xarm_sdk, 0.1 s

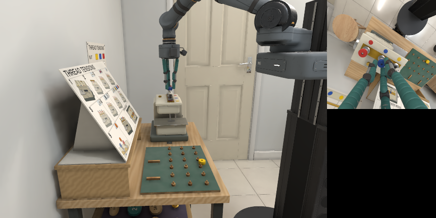R 511 -210 244, 0 0 -100, -96 28 0, 24. Base. Camera 561 832 413, -2 -96 -26, -100 2 -2
arm.set_servo_cartesian([510.6, -209.8, 243.8, -180.0, 0.3, -106.2])
arm.set_gripper_position(160)
base.move(0.0, 0.0, 0.0)

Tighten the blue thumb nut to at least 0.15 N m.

arm.set_servo_cartesian([509.4, -211.6, 244.0, -180.6, 0.1, -134.2])
arm.set_gripper_position(97)
